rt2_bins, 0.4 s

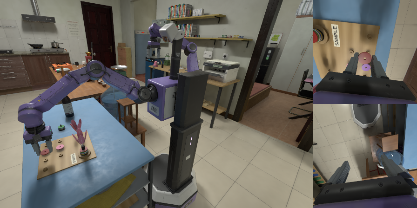R 414 -93 457, 0 0 -100, 0 100 0, 94. L 125 773 81, 0 1 -100, 16 99 1, 38. Base. Camera -617 675 604, 71 -56 -42, -61 -79 4

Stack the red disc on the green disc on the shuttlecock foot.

0 128 128 128 128 128 128 0 199 107 131 128 128 128 255 128 128 128
